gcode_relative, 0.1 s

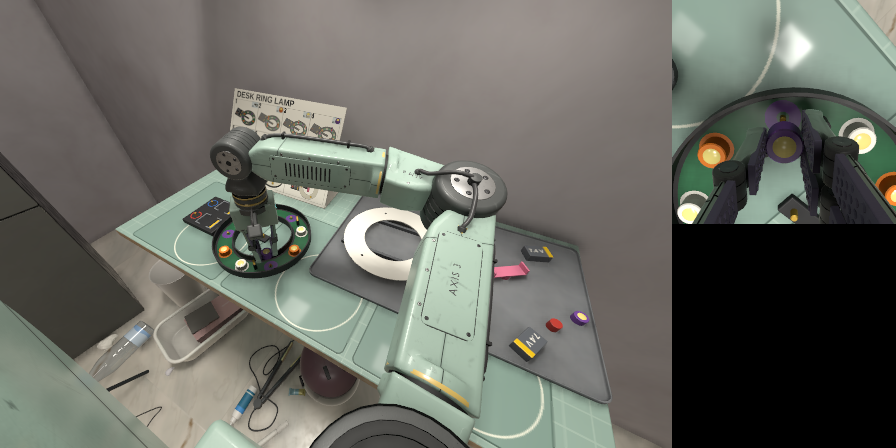R 501 373 67, 0 0 -100, -68 73 0, 24. Base. Head 28 43. Camera 229 39 520, 64 35 -68, 47 -88 0

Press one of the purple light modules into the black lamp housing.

G91 G1 X0.0 Y-1.0 Z-8.5 A0.0 B0.0 C-1.2 S13.9
